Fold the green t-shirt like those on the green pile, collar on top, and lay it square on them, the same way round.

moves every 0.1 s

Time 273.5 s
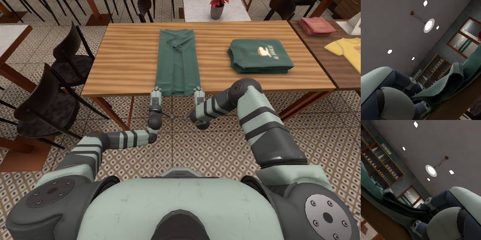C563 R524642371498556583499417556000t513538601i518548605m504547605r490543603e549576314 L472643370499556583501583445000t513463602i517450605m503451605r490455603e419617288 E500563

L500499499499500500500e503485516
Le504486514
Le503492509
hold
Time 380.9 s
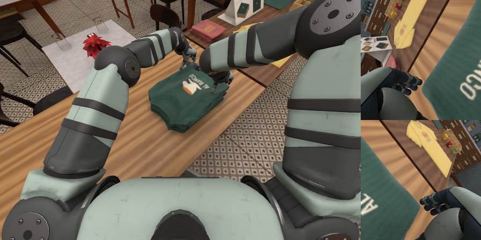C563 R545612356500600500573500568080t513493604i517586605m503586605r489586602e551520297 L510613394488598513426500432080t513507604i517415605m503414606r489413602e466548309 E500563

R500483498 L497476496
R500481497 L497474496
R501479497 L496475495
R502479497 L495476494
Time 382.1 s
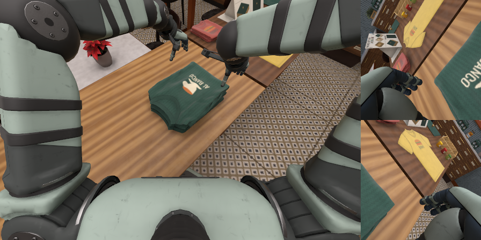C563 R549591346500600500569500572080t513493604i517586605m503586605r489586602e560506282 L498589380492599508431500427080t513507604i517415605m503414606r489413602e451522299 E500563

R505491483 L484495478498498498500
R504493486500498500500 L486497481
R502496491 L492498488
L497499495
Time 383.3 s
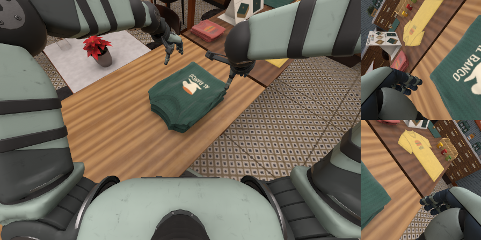C563 R550589342500600500567500574080t513493604i517586605m503586605r489586602e563504277 L493589375494600506432500426080t513507604i517415605m503414606r489413602e445517295 E500563

hold
hold
B493500500
B480500500
B466500501
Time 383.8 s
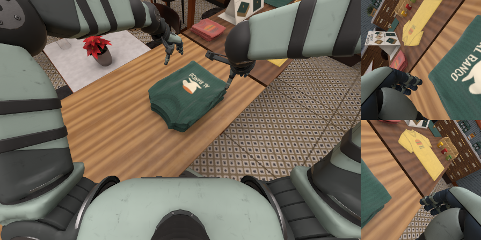C563 R550589341500600500567500574080t513493604i517586605m503586605r489586602e563503274 L493590374493600505432499426080t513507604i517415605m503414606r489413602e445517293 E500563

B454500501
B444500501
B438500501
B436500501
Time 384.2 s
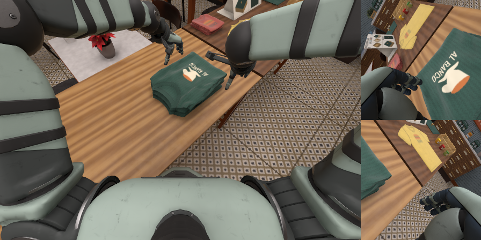C563 R550588341500600501567500574080t513493604i517586605m503586605r489586602e564503276 L493588374494600506432500426080t513507604i517415605m503414606r489413602e444516295 E500563

B439500501
B445500500
B452500500
B464500500
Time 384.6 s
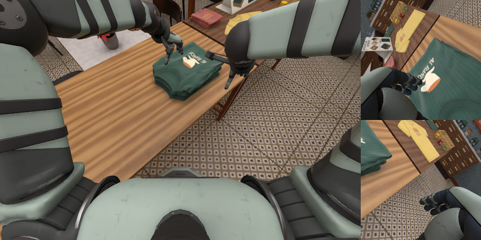C563 R551588342500600501567500574080t513493604i517586605m503586605r489586602e563504278 L493588375494600506432500426080t513507604i517415605m503414606r489413602e445517297 E500563

B477500501
hold
hold
hold
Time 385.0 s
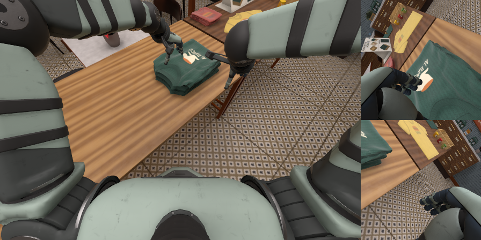C563 R551589342500600500567500574080t513493604i517586605m503586605r489586602e563504278 L493589375494600506432500426080t513507604i517415605m503414606r489413602e445518297 E500563

hold
hold
hold
hold
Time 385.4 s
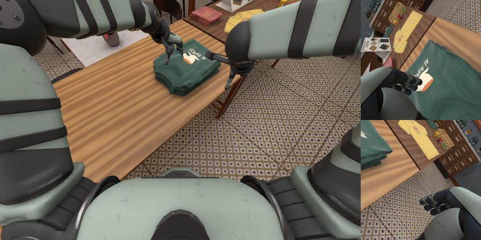C563 R550588342500600501567500574080t513493604i517586605m503586605r489586602e563504277 L493588374493600506432500426080t513507604i517415605m503414606r489413602e445517295 E500563

hold
hold
hold
hold
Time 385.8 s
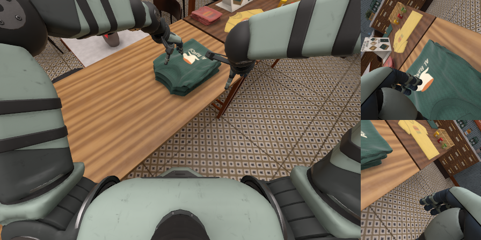C563 R550589342500600500567500574080t513493604i517586605m503586605r489586602e563504277 L493589374493600506432500426080t513507604i517415605m503414606r489413602e445517295 E500563

L500498497
hold
R500499499
hold
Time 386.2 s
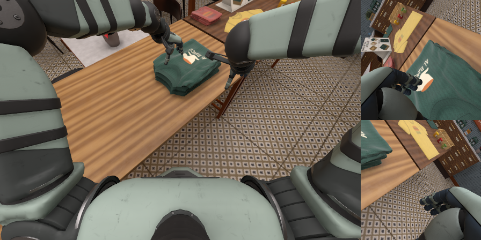C563 R550588342500600500567500574080t513493604i517586605m503586605r489586602e563504277 L494589374493600506432500426080t513507604i517415605m503414606r489413602e445517295 E500563

hold
hold
hold
hold
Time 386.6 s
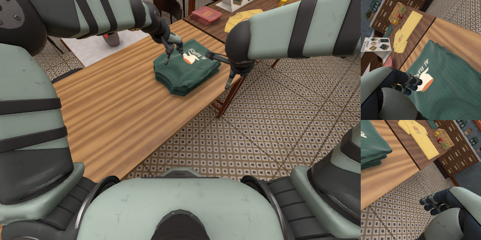C563 R551588342500600500567500574080t513493604i517586605m503586605r489586602e563504277 L494589374493600506432500426080t513507604i517415605m503414606r489413602e445517295 E500563

hold
hold
hold
hold
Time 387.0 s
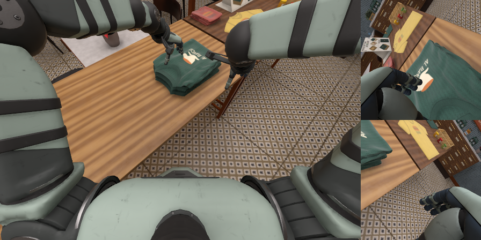C563 R551588342500600500567500574080t513493604i517586605m503586605r489586602e563504277 L494589374493600506432500426080t513507604i517415605m503414606r489413602e445517295 E500563

done
